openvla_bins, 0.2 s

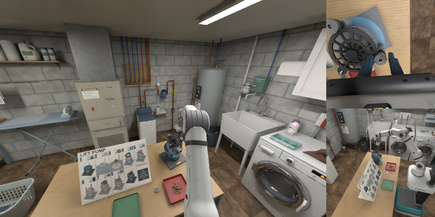R 150 244 884, -1 92 39, 97 -9 23, 34. Base. Camera 780, 0 -92 -39

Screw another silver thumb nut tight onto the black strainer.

128 128 127 127 50 95 79 128 128 128
